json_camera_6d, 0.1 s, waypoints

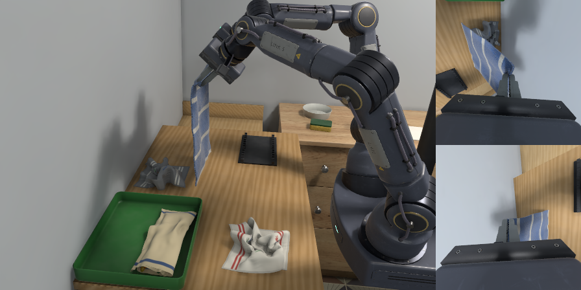R -13 -273 1276, -60 45 66, 73 65 21, 3. L -42 -180 1090, -56 39 73, -73 -65 -21, 3. Base. Camera 706, 2 -89 -46
{"right": {"position": [-0.013, -0.273, 1.276], "rotation": [0.334, -0.613, 0.716, 0.730, 0.648, 0.215], "gripper": 0.003}, "left": {"position": [-0.042, -0.180, 1.090], "rotation": [-0.390, 0.652, -0.651, -0.729, -0.650, -0.214], "gripper": 0.003}, "base": [0.000, 0.000, 0.000]}

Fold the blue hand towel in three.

{"right": {"position": [-0.034, -0.246, 1.233], "rotation": [0.337, -0.613, 0.715, 0.728, 0.651, 0.215], "gripper": 0.000}, "left": {"position": [-0.063, -0.153, 1.047], "rotation": [-0.399, 0.658, -0.639, -0.726, -0.652, -0.218], "gripper": 0.002}, "base": [0.000, 0.000, 0.000]}
